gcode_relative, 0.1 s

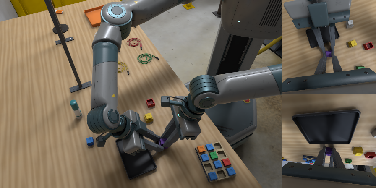R 678 -268 18, -27 54 -80, -89 -45 -1, 28. L 665 -243 35, 16 -30 -94, -89 -45 -1, 21. Camera 1004 -203 718, -58 -21 -78, -30 95 -3

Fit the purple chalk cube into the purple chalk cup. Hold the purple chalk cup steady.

T1 G91 G1 X0.0 Y0.0 Z0.0 A0.0 B0.0 C0.0 S0.0
T2 G91 G1 X-0.5 Y0.2 Z0.0 A0.1 B0.1 C0.0 S30.9
